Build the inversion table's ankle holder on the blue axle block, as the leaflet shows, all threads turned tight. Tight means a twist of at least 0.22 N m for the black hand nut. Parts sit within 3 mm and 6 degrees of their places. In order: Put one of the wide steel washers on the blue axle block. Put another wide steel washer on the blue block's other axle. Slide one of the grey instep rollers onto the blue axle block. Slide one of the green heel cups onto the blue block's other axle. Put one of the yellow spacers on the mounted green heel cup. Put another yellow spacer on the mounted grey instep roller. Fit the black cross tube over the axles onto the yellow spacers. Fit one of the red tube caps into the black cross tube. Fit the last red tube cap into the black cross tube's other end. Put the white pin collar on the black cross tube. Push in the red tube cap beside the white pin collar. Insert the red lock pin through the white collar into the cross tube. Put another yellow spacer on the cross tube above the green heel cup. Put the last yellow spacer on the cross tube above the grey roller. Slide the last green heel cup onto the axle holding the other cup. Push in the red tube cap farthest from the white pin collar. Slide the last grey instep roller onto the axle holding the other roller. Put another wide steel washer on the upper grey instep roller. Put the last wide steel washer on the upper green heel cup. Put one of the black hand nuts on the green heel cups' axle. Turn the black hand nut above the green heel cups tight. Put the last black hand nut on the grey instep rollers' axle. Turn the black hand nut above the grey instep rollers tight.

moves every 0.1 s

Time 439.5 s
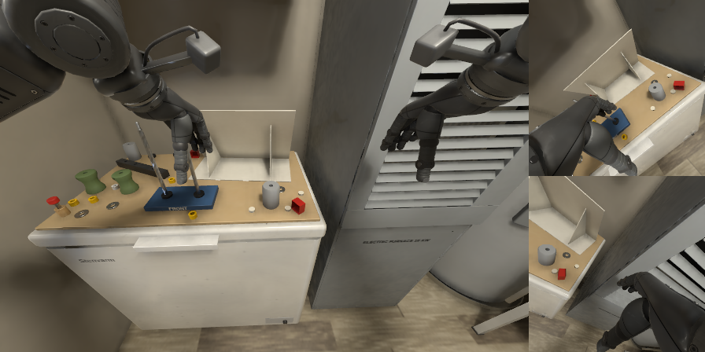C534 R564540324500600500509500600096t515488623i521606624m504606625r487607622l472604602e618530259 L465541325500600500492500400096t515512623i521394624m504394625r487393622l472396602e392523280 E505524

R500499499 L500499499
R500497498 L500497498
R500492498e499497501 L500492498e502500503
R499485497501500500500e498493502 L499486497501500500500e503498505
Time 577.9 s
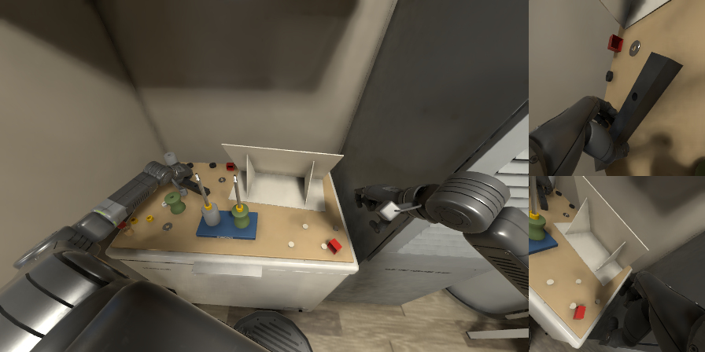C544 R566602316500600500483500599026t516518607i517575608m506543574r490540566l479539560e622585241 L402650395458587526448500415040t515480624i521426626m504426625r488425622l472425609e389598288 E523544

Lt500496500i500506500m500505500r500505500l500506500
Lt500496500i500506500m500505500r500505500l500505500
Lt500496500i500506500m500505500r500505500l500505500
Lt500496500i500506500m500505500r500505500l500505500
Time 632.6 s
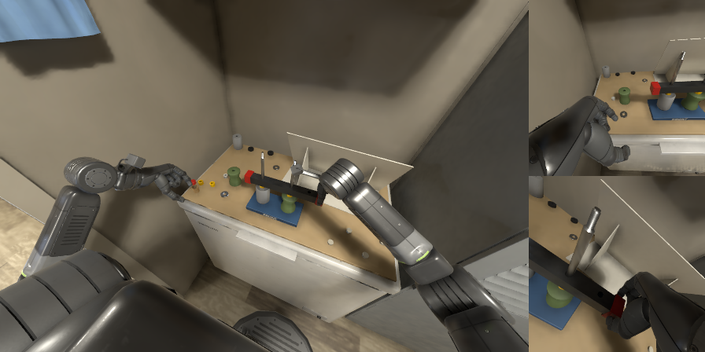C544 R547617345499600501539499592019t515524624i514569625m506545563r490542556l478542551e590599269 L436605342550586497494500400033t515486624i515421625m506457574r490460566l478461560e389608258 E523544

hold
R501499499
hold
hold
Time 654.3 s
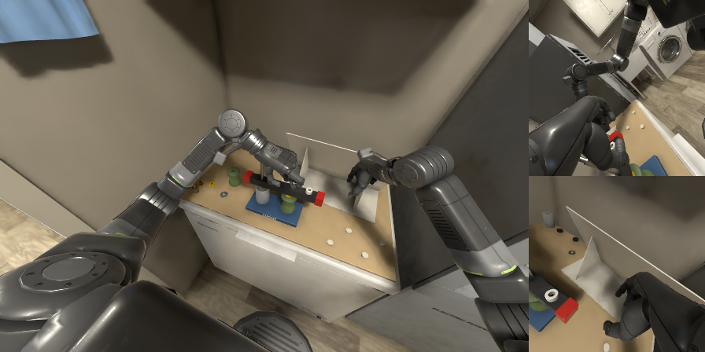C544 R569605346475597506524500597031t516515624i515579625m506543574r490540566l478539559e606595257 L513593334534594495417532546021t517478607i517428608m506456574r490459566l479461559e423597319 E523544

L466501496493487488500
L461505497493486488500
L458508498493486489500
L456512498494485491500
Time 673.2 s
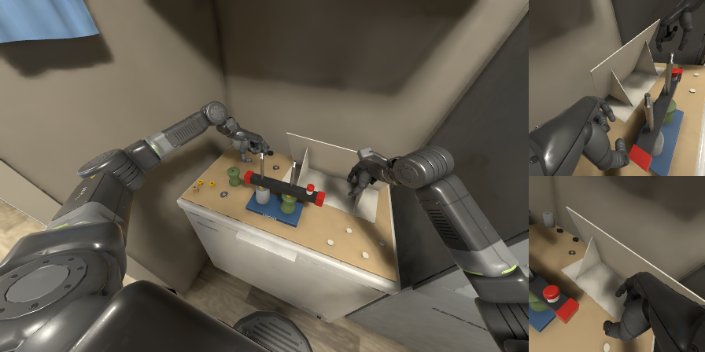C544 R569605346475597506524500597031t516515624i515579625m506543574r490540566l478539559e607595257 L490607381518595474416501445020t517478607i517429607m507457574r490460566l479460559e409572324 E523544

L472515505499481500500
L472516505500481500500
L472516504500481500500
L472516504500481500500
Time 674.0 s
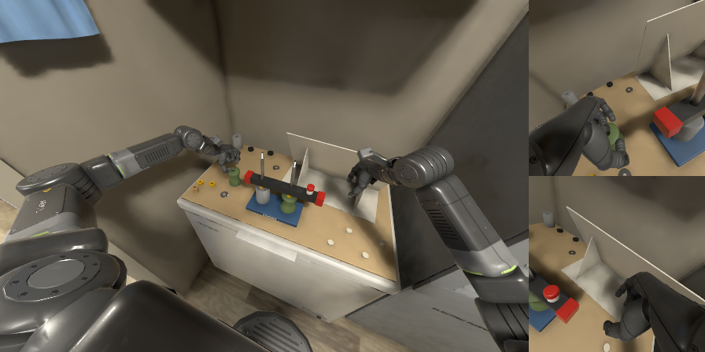C544 R569605346475597506524500597031t516515624i515579625m506543574r490540566l478539559e607595257 L466621386530594486458500409020t517478607i517429607m507457574r490460566l479460559e392571310 E523544

L472516504500481500500
L472516504500481499500
L473515504500481499500
L472515505500481499500
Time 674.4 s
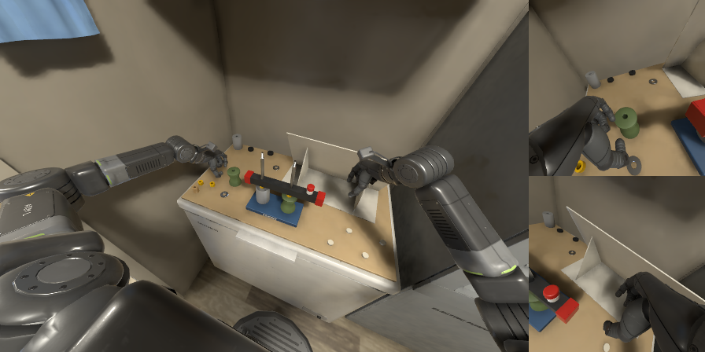C544 R569605346475597506524500597031t516515624i515579625m506543574r490540566l478539559e607595257 L454629389534594495484500401020t517478607i517429607m507457574r490460566l479460559e387569305 E523544

L473515505500481500500
L473515504500481500500
L474515504500481499500
L473516504500480499500
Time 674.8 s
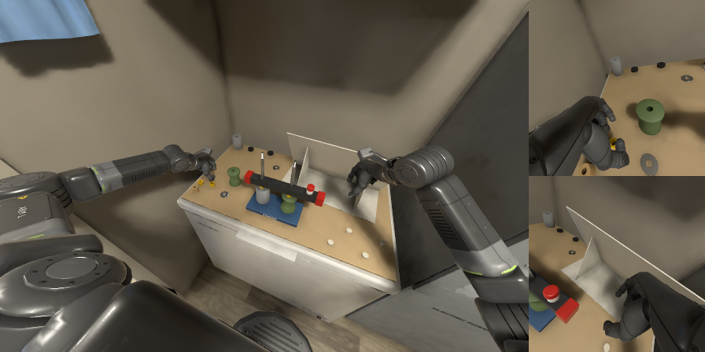C544 R569605346475597506524500597031t516515624i515579625m506543574r490540566l478539559e607595257 L443636392535593504512500401020t517478607i517429607m507457574r490460566l479460559e385569303 E523544

L472516505500480500500
L472515505500480500500
L474515505501481499500
L475515504501482499500
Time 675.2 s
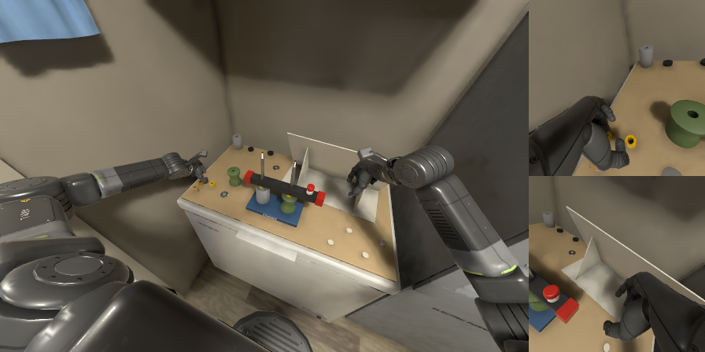C544 R569605346475597506524500597031t516515624i515579625m506543574r490540566l478539559e607595257 L431643395534593514539500408020t517478607i517429607m507457574r490460566l479460559e385571302 E523544

L476514504500482500500e503503503
L480510503500486500500e503503503
L486507502501490500500
L492504500500494500500
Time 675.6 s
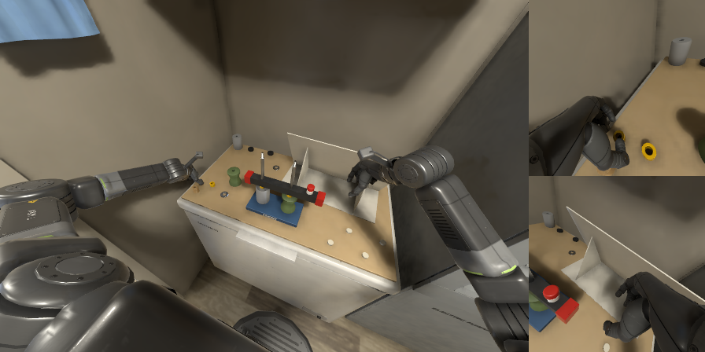C544 R569605346475597506524500597031t516515624i515579625m506543574r490540566l478539559e607595257 L423648397531593521556500417020t517478607i517429607m507457574r490460566l479460559e386573302 E523544

hold
hold
hold
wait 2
L502498499
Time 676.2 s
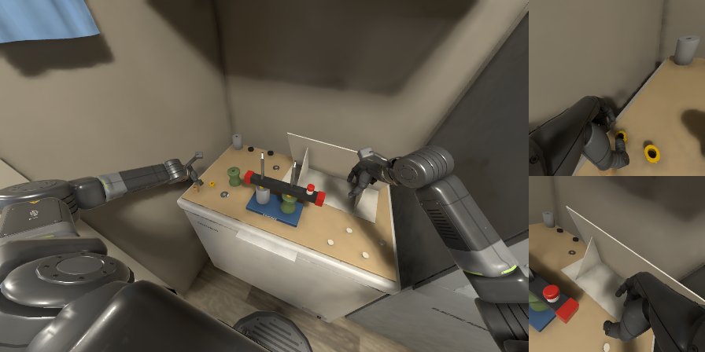C544 R569605346475597506524500597031t516515624i515579625m506543574r490540566l478539559e607595257 L421649397530593522559500419020t517478607i517429607m507457574r490460566l479460559e386573302 E523544

hold
L502498499
hold
hold
L502505497
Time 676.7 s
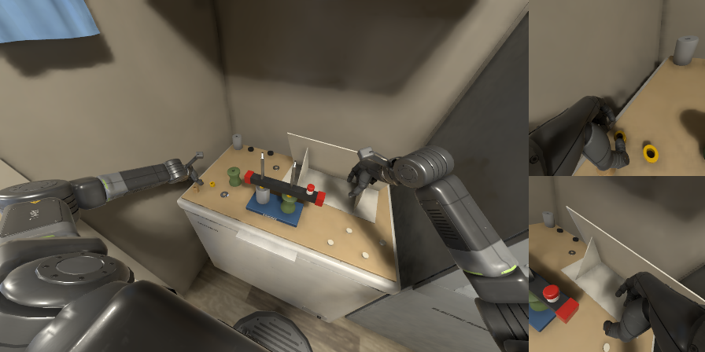C544 R569605346475597506524500597031t516515624i515579625m506543574r490540566l478539559e607595257 L422649397530593522559500419020t517478607i517429607m507457574r490460566l479460559e386574303 E523544

L503511495
L503513495
L501511498
L501506499
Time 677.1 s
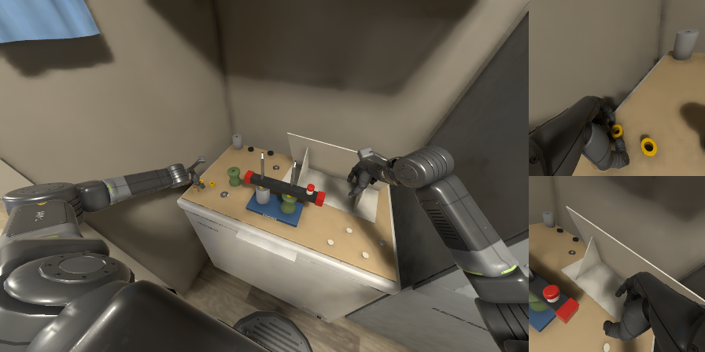C544 R569605346475597506524500597031t516515624i515579625m506543574r490540566l478539559e607595257 L423654396530593522559500419020t517478607i517429607m507457574r490460566l479460559e387576303 E523544

hold
L500499498
hold
Lt500497499i500502500
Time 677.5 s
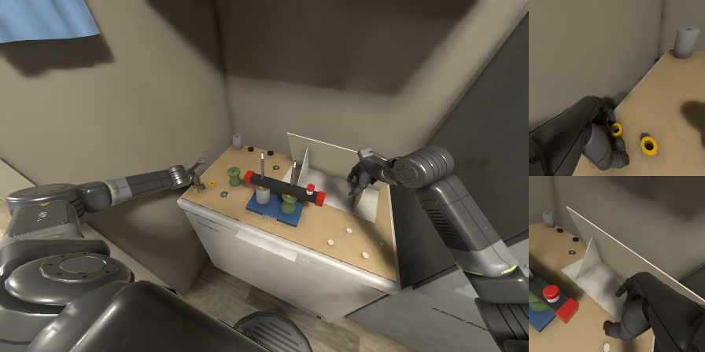C544 R569605346475597506524500597031t516515624i515579625m506543574r490540566l478539559e607595257 L423655396530593522559500419020t517478607i517429607m507457574r490460566l479460559e387577303 E523544

Lt500495499i500505500
hold
Lt500497500i500505500
L501498499i500505500
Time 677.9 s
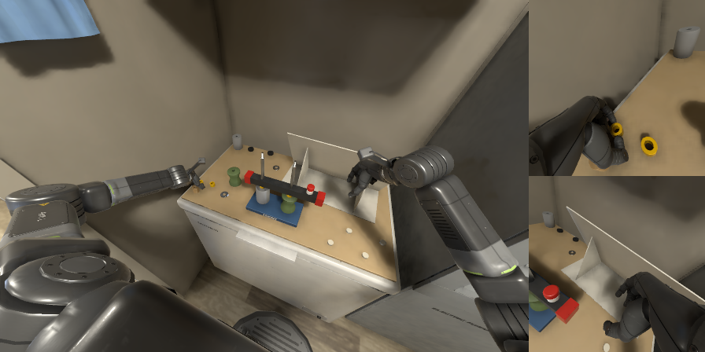C544 R569605346475597506524500597031t516515624i515579625m506543574r490540566l478539559e607595257 L423655396530593522559500419013t517473606i517434607m507457574r490460566l479460559e387577303 E523544

Lt500498500
Lt501498500i501505500
Lt500500499i500501500
Lt501497499i501504498m500500498r500500498l500500499
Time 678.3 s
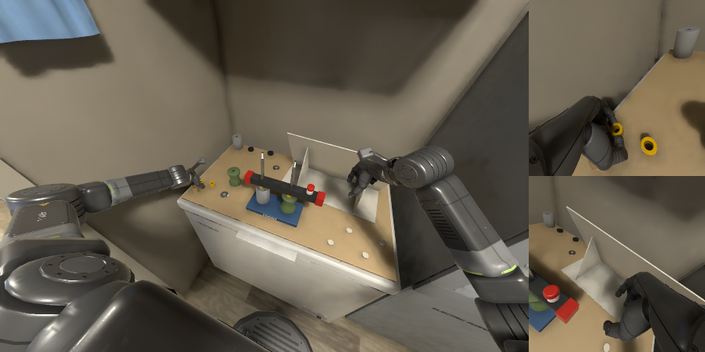C544 R569605346475597506524500597031t516515624i515579625m506543574r490540566l478539559e607595257 L423655396530593522559500419011t517473606i518438608m507457574r490460566l479460559e387577303 E523544

Lt500493497i501507496m500500497r500500497l500500497
Lt501492497m500500497
Lt501491497i502510496m500500497r500500497
Lm500500497r500500497l501499498
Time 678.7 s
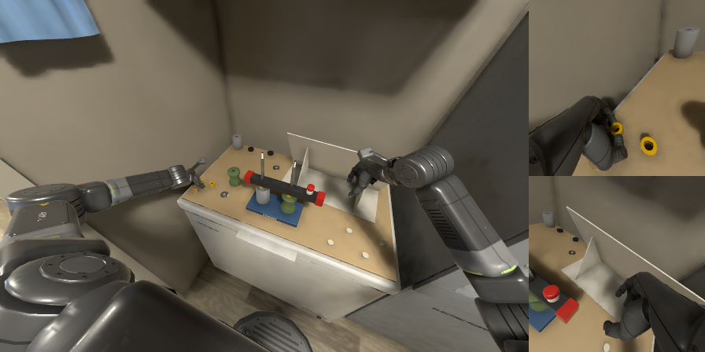C544 R569605346475597506524500597031t516515624i515579625m506543574r490540566l478539559e607595257 L423655396530593522559500419009t518471606i518437608m507457570r490460563l478460556e387577303 E523544

Lm500500497l501499498
Lm500500497r500500497l501499498
L500497499
L500492499m500500497r500499497l500500498
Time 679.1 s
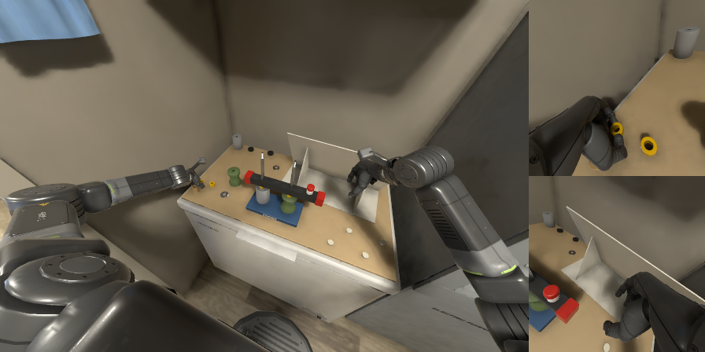C544 R569605346475597506524500597031t516515624i515579625m506543574r490540566l478539559e607595257 L423654396530593522559500419008t517470607i519437608m507457567r490460560l479459554e387576303 E523544

L502484499
L510475498501501502500m500499497r500499498l500500498
L520467497500503504500
L531462496500505506500
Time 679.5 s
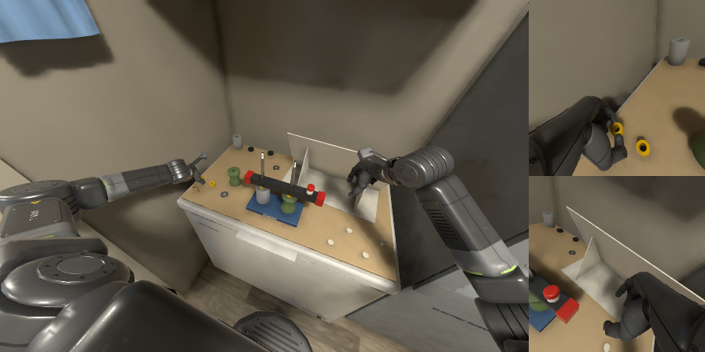C544 R569605346475597506524500597031t516515624i515579625m506543574r490540566l478539559e607595257 L427645396528594521557502418009t517470607i519437608m507456563r490459557l479459552e386573303 E523544

L539462494500507507500m500499499r500499499l500499499
L543461492499509507500
L542461489498509506500
L540462486498510504500
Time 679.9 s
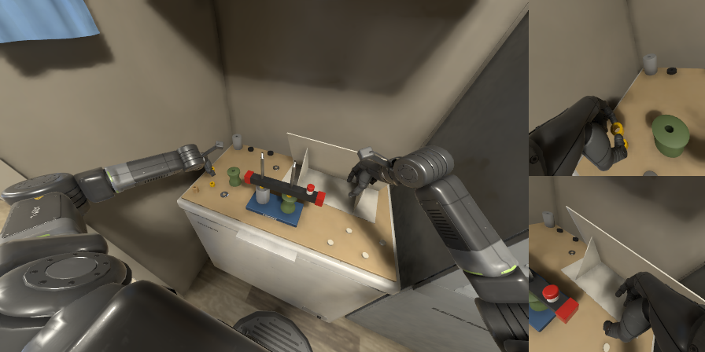C544 R569605346475597506524500597031t516515624i515579625m506543574r490540566l478539559e607595257 L443630393521596517547506412009t517470607i519437608m507455563r490458556l478458551e389573306 E523544

L540464483497512501500e507494510
L539464481496514499500e506493509
L538465479495515498500e505493508
L539464480495517498500
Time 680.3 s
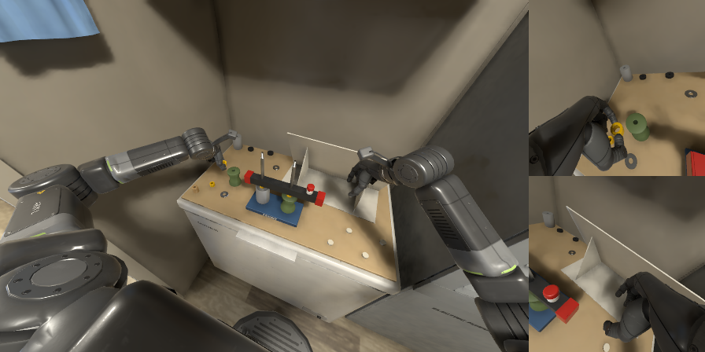C544 R569605346475597506524500597031t516515624i515579625m506543574r490540566l478539559e607595257 L459615385523597508530501404009t517470607i519437608m507455562r490458556l478458551e391570310 E523544

L539464482496518498500
L540464485498519498500
L541464487499518498500
L540464489500517499500
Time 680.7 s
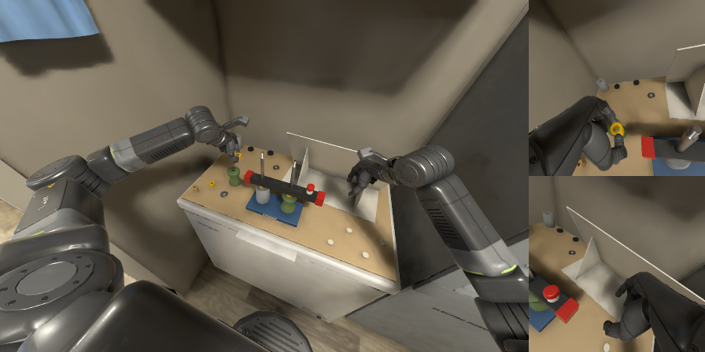C544 R569604346475597506524500597031t516515624i515579625m506543574r490540566l478539559e607595257 L476600378526596498503497400009t517470607i519437608m507455562r490458556l478458551e397569316 E523544

L539466490501516499500
L536469491502514499500
L532473491503511500500
L531476489503509499500e521495514
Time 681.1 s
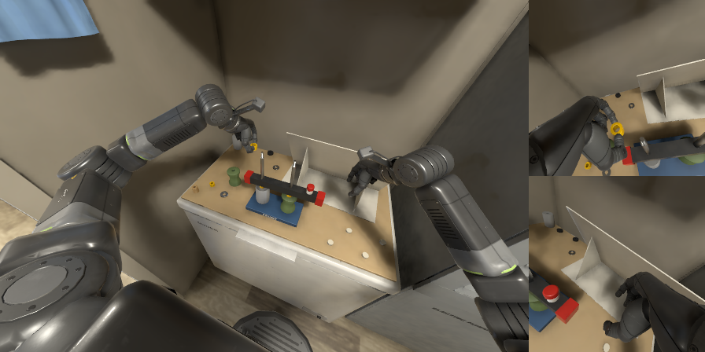C544 R569604346475597506524500597031t516515624i515579625m506543574r490540566l478539559e607595257 L491587375526596495483499402009t517470607i519437608m507455562r490458556l478458551e406568323 E523544

L532480486502508499500e520494513
L537486480500509498500
L541492474499509496500
L542498471498509494500
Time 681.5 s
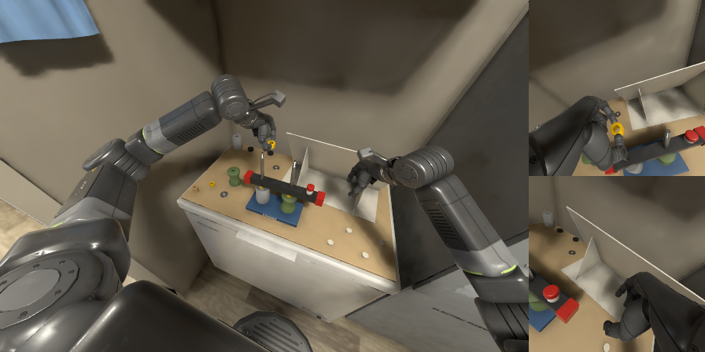C544 R569605346475597506524500597031t516515624i515579625m506543574r490540566l478539559e607595257 L507582367528596492470501405009t517470607i519437608m507455562r490458556l478458551e415567328 E523544

L539502473497509494500
L530504479497507495500
L521503485498505496500
L510501492
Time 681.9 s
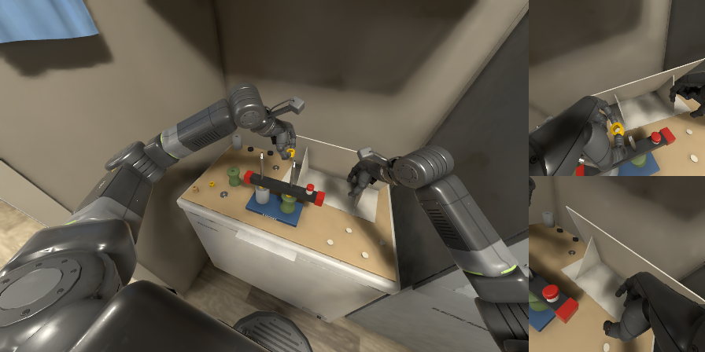C544 R569605346475597506524500597031t516515624i515579625m506543574r490540566l478539559e606595257 L520583358534593486461500408009t517470607i519437608m507455562r490458556l478458551e422571331 E523544

L503499496
L500499498500500499500
L500499499
hold
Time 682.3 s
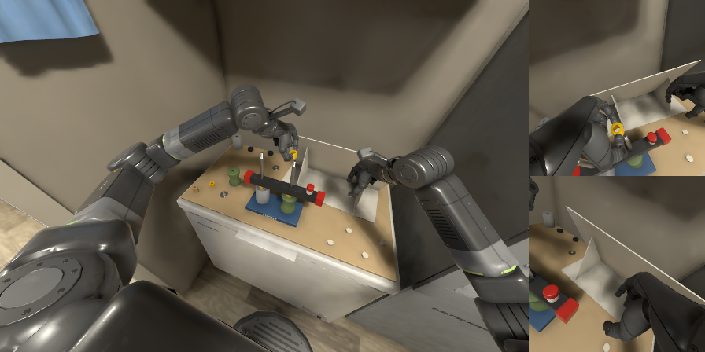C544 R569605346475597506524500597031t516515624i515579625m506543574r490540566l478539559e607595257 L521583357535593485460500408009t517470607i519437608m507455562r490458556l478458551e422571331 E523544

hold
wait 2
L499499498
hold
L499499499
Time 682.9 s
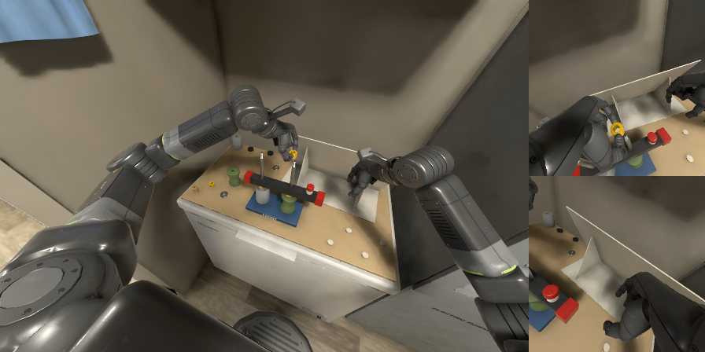C544 R569605346475597506524500597031t516515624i515579625m506543574r490540566l478539559e607595257 L521583358535593485460500408009t517470607i519437608m507455562r490458556l478458551e422571330 E523544

hold
hold
L501499498
L502500496500500501500
L502500494
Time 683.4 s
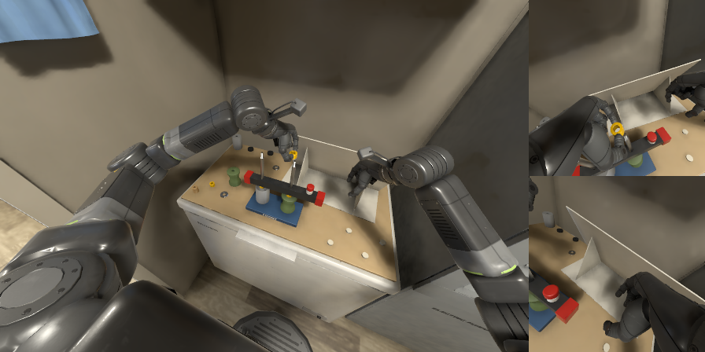C544 R569605346475597506524500597031t516515624i515579625m506543574r490540566l478539559e607595257 L521584357534593485460500408009t517470607i519437608m507455562r490458556l478458551e422571331 E523544

L503500494
L502501495
L502501495
L502501496501500500500
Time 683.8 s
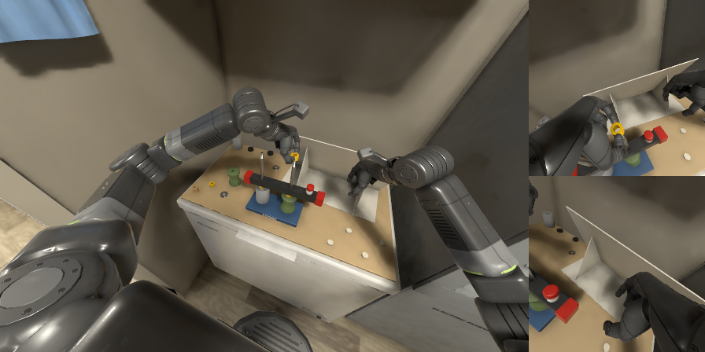C544 R569605346475597506524500597031t516515624i515579625m506543574r490540566l478539559e607595257 L522584355534593485460500408009t517470607i519437608m507455562r490458556l478458551e423572331 E523544

L501503497
L500504498
L500504499
L500504499
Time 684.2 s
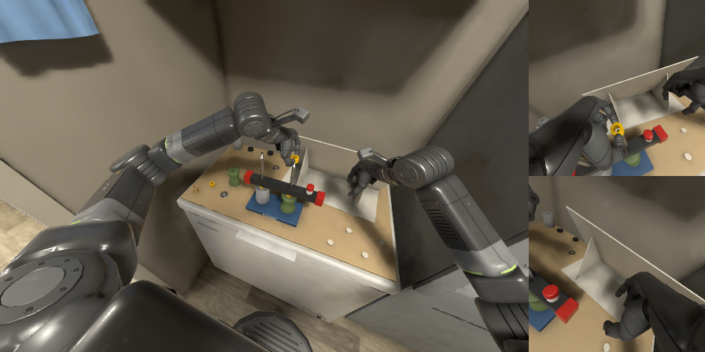C544 R569605346475597506524500597031t516515624i515579625m506543574r490540566l478539559e607595257 L522586355534593486460501408009t517470607i519437608m507455562r490458556l478458551e423573330 E523544

L500504499
L500504498
L500504498
L500504499
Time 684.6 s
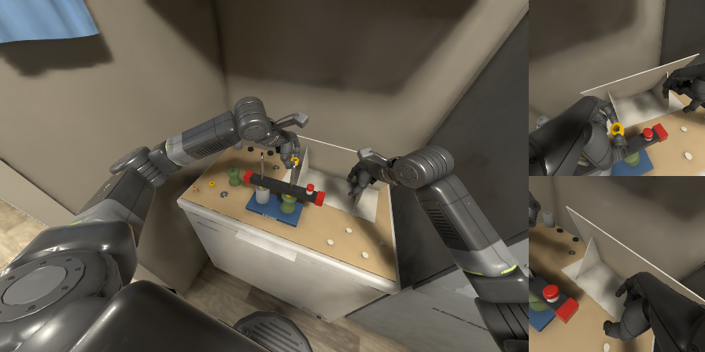C544 R569605346475597506524500597031t516515624i515579625m506543574r490540566l478539559e607595257 L522588355534593486460501408009t517470607i519437608m507455562r490458556l478458551e422574330 E523544

L500504499e499497500
L500504499e498498500
L500503499e498502499
L500504499
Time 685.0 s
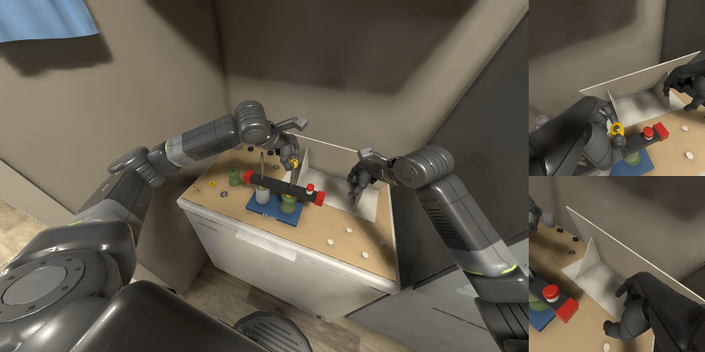C544 R569605346475597506524500597031t516515624i515579625m506543574r490540566l478539559e607595257 L522590355534593486460500408009t517470607i519437608m507455562r490458556l478458551e422574330 E523544

L500502499
L500502498
hold
hold
hold
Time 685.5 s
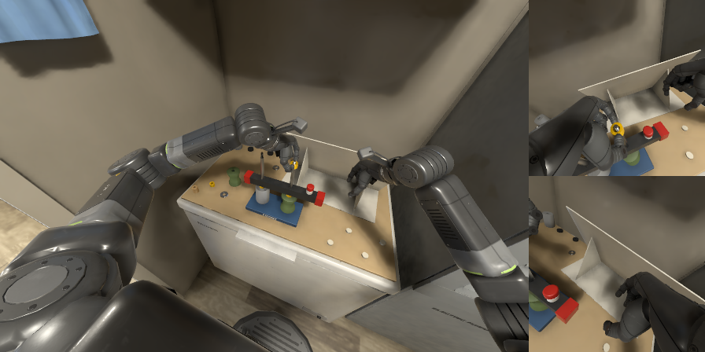C544 R569605346475597506524500597031t516515624i515579625m506543574r490540566l478539559e607595257 L522592355534593486460501408009t517470607i519437608m507455562r490458556l478458551e421575329 E523544

L500508499
L500519499
L500530499
L500534499
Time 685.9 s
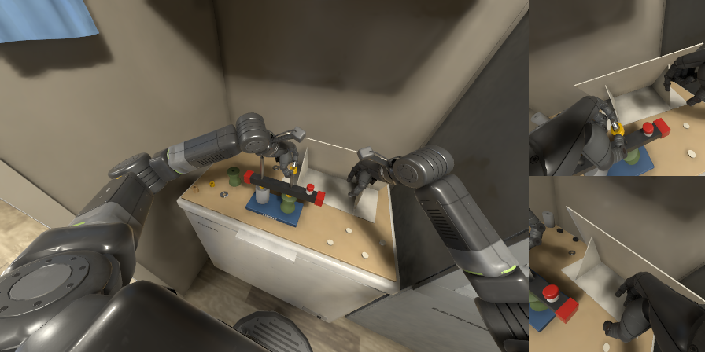C544 R569605346475597506524500597031t516515624i515579625m506543574r490540566l478539559e607595257 L522599355534593486460500408009t518470607i519437608m507455562r490458556l478458551e420578328 E523544

L500536499
L500532499
L500525499
L500516499
